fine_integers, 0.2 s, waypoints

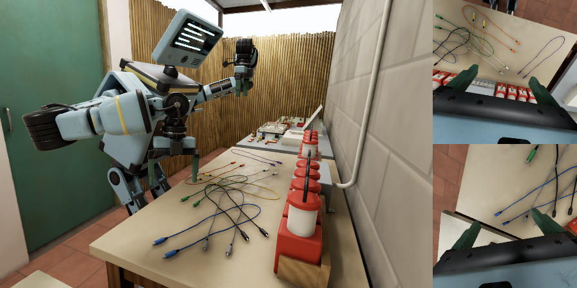R 389 -421 153, 4 -12 -99, 74 67 -5, 110. L 414 126 383, 0 0 -100, 0 100 0, 110. Base. Camera 727 -930 413, -37 90 -25, 92 39 3
38918,-42076,15254,12276,28000,-1447,11000,41436,12598,38281,-26,31394,-20,11000,0,0,0

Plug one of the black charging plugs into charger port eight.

40613,-38937,14981,12187,27923,-1479,11000,41444,12609,38368,-22,31404,-16,11000,26,27,-3
